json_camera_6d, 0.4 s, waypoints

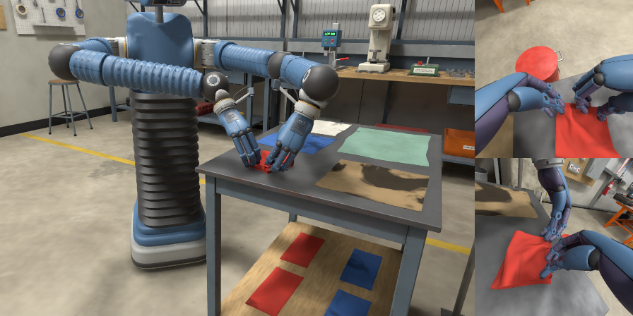R 44 2 953, 35 86 37, 22 31 -93, 20, tips 15 24 144, 23 59 142, 6 59 142, -10 60 138. L 94 9 893, -30 63 72, 32 -64 70, 0, tips 14 -39 144, 23 -46 142, 6 -50 143, -11 -42 137. Camera 1141, 2 -94 -34
{"right": {"position": [0.044, 0.002, 0.953], "rotation": [0.912, -0.401, 0.084, 0.221, 0.307, -0.926], "gripper": 0.020, "thumb": [0.015, 0.024, 0.144], "index": [0.023, 0.059, 0.142], "middle": [0.006, 0.059, 0.142], "ring": [-0.010, 0.060, 0.138]}, "left": {"position": [0.094, 0.009, 0.893], "rotation": [-0.899, -0.439, 0.015, 0.324, -0.641, 0.696], "gripper": 0.000, "thumb": [0.014, -0.039, 0.144], "index": [0.023, -0.046, 0.142], "middle": [0.006, -0.050, 0.143], "ring": [-0.011, -0.042, 0.137]}}

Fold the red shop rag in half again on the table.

{"right": {"position": [0.044, 0.002, 0.955], "rotation": [0.921, -0.377, 0.094, 0.224, 0.318, -0.921], "gripper": 0.011, "thumb": [0.015, 0.034, 0.144], "index": [0.023, 0.055, 0.141], "middle": [0.006, 0.057, 0.141], "ring": [-0.010, 0.054, 0.138]}, "left": {"position": [0.094, 0.009, 0.892], "rotation": [-0.899, -0.438, 0.015, 0.323, -0.641, 0.696], "gripper": 0.000, "thumb": [0.016, -0.054, 0.142], "index": [0.021, -0.039, 0.139], "middle": [0.005, -0.043, 0.140], "ring": [-0.011, -0.042, 0.137]}}
